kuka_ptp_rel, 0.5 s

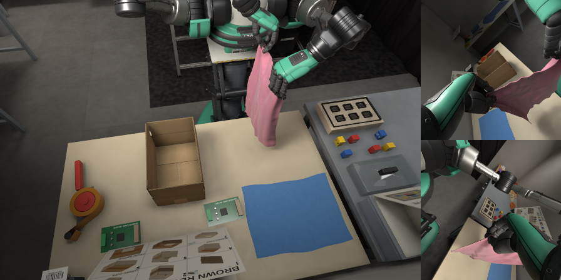R joints 142 50 -95 120 133 -63 -15, 330 -22 1197, 11 0 -99, 9 100 1, 0, tips 14 51 120, 23 54 125, 4 56 126, -12 50 122, -28 52 110. L joints 104 17 -61 68 105 -90 -34, 521 -20 1190, 5 1 -100, 0 100 0, 0, tips 19 -49 121, 22 -60 127, 4 -48 121, -12 -49 121, -27 -52 109. Torso joints 247. Base. Camera 964 -307 1711, -50 9 -86, 17 99 0

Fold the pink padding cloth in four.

R: PTP_REL {A1 -0.73, A2 -0.44, A3 -0.38, A4 -1.03, A5 -0.12, A6 -0.03, A7 -0.84}
L: PTP_REL {A1 -0.04, A2 -0.82, A3 -0.24, A4 -2.13, A5 -0.08, A6 -0.13, A7 -1.27}
SET_base({forward -47.4, left -0.2, turn_left -0.13})
